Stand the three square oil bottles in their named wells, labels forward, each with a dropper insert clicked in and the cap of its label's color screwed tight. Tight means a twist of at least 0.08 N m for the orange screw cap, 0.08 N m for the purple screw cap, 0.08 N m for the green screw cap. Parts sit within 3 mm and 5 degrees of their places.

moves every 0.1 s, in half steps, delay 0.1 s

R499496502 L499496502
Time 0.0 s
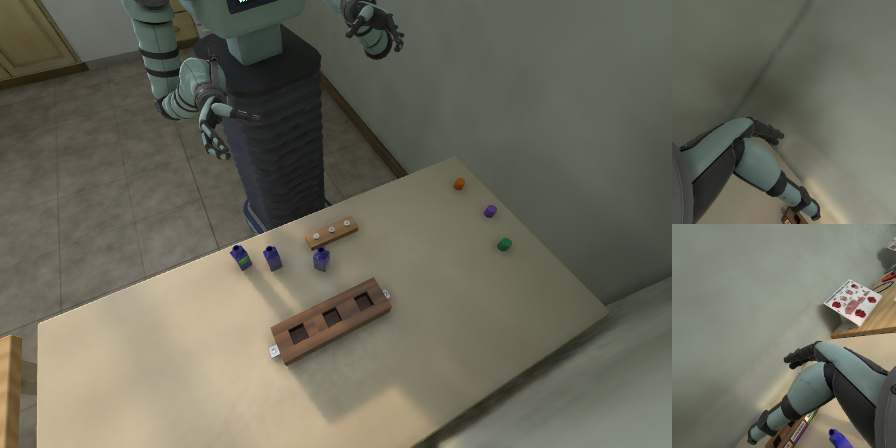C557 R457601364588509454454500411080t513490603i518589604m503590605e385642443 L520583416484511402402492516081t513510603i518411604m503411605e532629505

E510498
E534493
E563486
E581482
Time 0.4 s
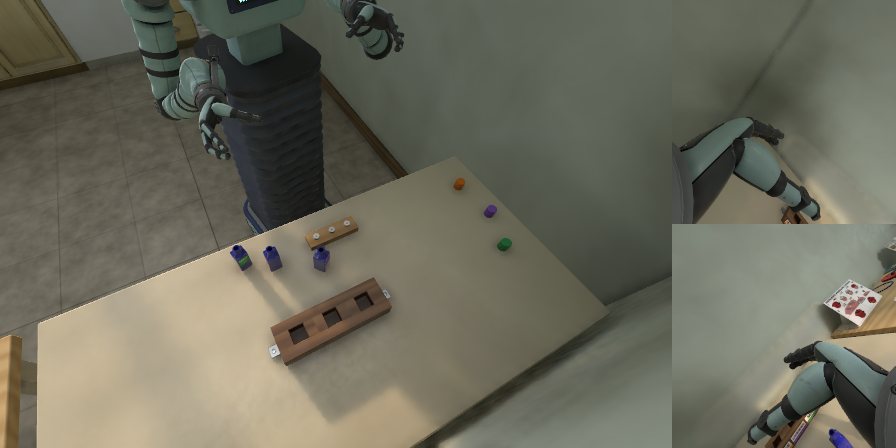C557 R457601364588509454454500411080t513490603i518589604m503590605e385642443 L520582416484511402402492516081t513510603i518411604m503411605e532629505

E577483
E553489
hold
hold
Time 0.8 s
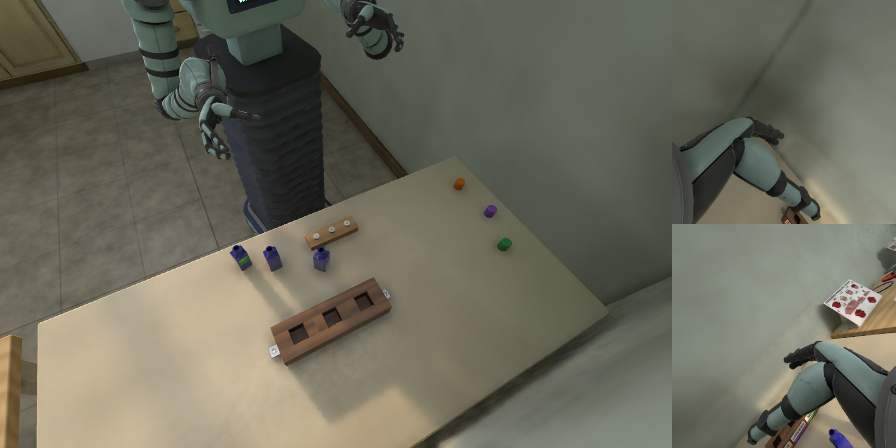C557 R458601364588509454454500411080t513490603i518589604m503590605e385642443 L520582416483511402402492516081t513510603i518411604m503411605e532629505

hold
hold
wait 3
R500500503 L500500503
R499504501e500508500 L500504503e510500502
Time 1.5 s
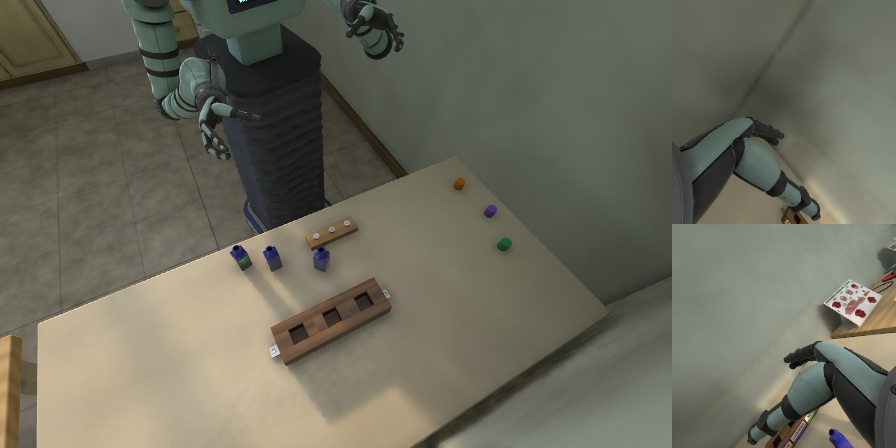C557 R458601364588509454454500411080t513490603i518589604m503590605e385642443 L520583416483511402402492516081t513510603i518411604m503411605e532629505

R499510501e499514499 L499510501e516504499
R500514503e500520497 L499516501e516510496
R500518503e501524499 L499518501e514514497
R499522501e501528499 L500522503e513518496
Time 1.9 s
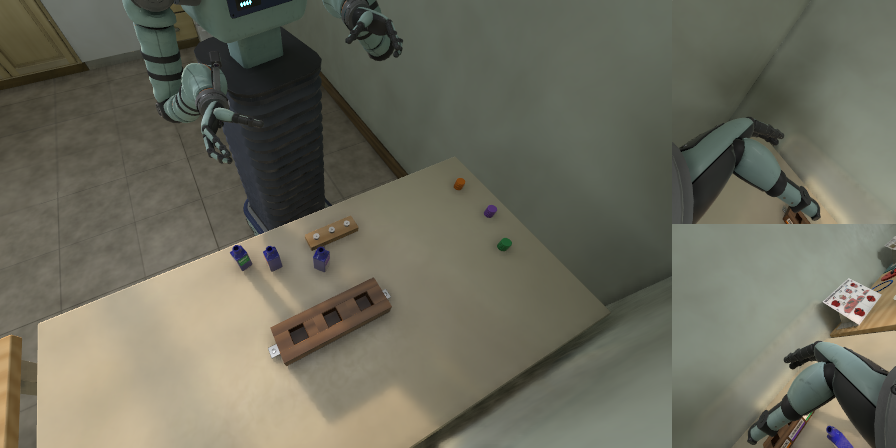C557 R458605365588509454454500411080t513490603i518589604m503590605e384646443 L520587416484511402402492516081t513510603i518411604m503411605e535631505

R499524501e501530499 L500524503e513522496
R499528501e503534497 L499528501e511526495
R499530501e501536499 L499530501e513530493
R500532503e503538497 L500532503e513532493
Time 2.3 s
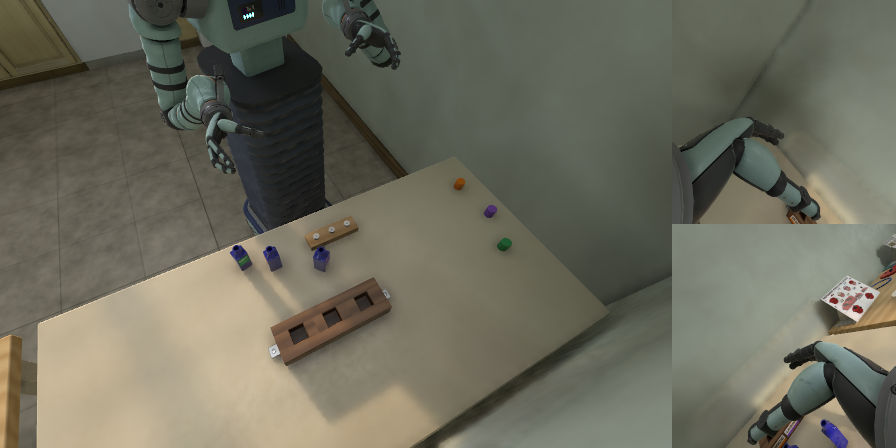C557 R457613364588509454454500411080t513490603i518589604m503590605e385654443 L520594416484511402402492516081t513510603i518411604m503411605e538637504

R500532503e501538496 L500532503e510534493
R499532501e500538497 L499532501e509534492
R499532501e501538499 L499532501e509534492
R500530503e501536499 L499532501e503538492
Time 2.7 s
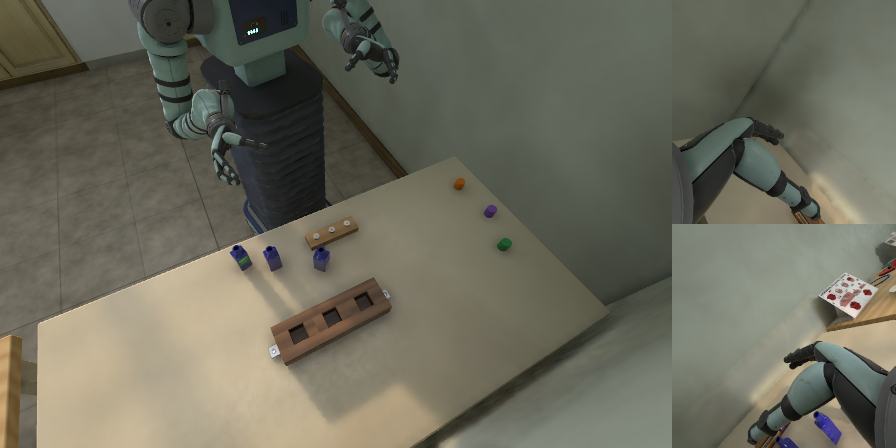C557 R458621364588509454454500411080t513490603i518589604m503590605e385662443 L520602416484512402402491516081t513510603i518411604m503411605e540645503

R500528503e501534499 L496528501e461566491
R499526501e500530500 L496524501e381604490
R497524503e500528500 L497522503e318612487
R496518504e500524500 L499520504e295582484
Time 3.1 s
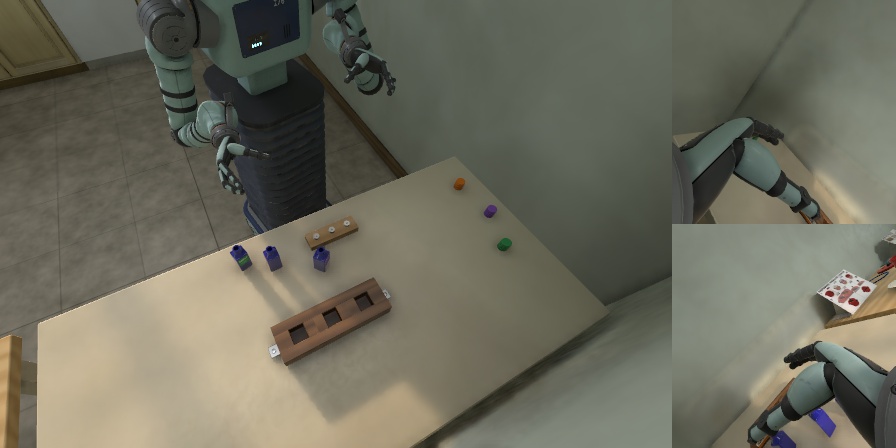C557 R458627364588509454454500411080t513490603i518589604m503590605e385669443 L519609415483512402402491516081t513510603i518411604m503411605e518664500

R497514503e522524517 L501518504e332544485
R500512500e554524545 L504514501e408520492
R503506500e550516540 L504510501e470508498
Re522504520
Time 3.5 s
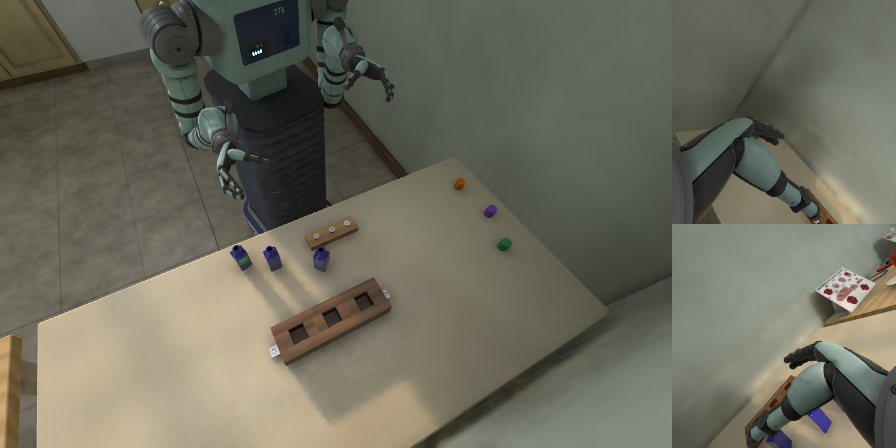C557 R458630364589509454454500411080t513490603i518589604m503590605e393674449 L520612415483512402402492516081t513510603i518411604m503411605e495670497

hold
hold
hold
hold
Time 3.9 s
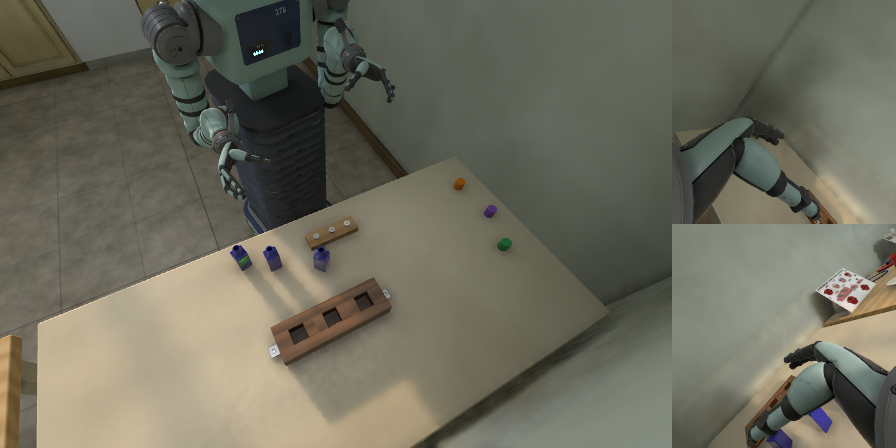C557 R458630364588509454454500411080t513490603i518589604m503590605e393674449 L520612415483511402402492516081t513510603i518411604m503411605e495670498

hold
B505496497
R500498503 B514488493
B523480488
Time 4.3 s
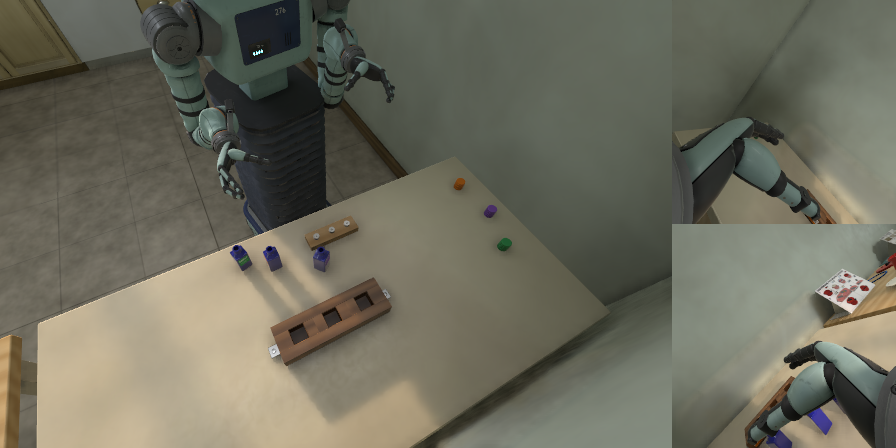C557 R456629363588508453453500412080t513490603i518589604m503590605e393674446 L519612413482511402402492517081t513510603i518411604m503411605e495670494

L497502483503500500500 B532473484
B539467480
B544463477
B546460476
